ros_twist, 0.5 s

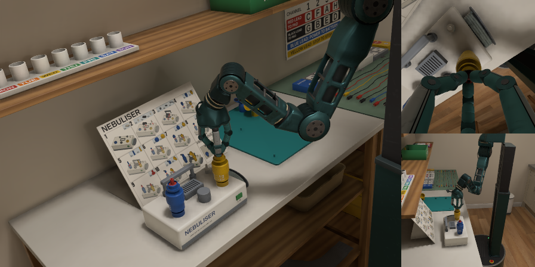R 292 348 198, 1 -2 -100, -84 -54 0, 5, tips 0 -10 152, 10 6 152, -9 5 152. Base. Camera -641 886 827, 78 -41 -47, -52 -84 -13

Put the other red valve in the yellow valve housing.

twist: {linear: {x: 0.000, y: 0.000, z: -0.003}, angular: {x: 0.00, y: 0.00, z: 0.00}}
gripper: {position: 0.012}
thumb: {thumb_x: 0.000, thumb_y: -0.016, thumb_z: 0.004}
index: {index_x: 0.019, index_y: 0.012, index_z: 0.007}
middle: {middle_x: -0.017, middle_y: 0.007, middle_z: 0.005}
cmd_vel: {linear: {x: 0.000, y: 0.000}, angular: {z: 0.000}}
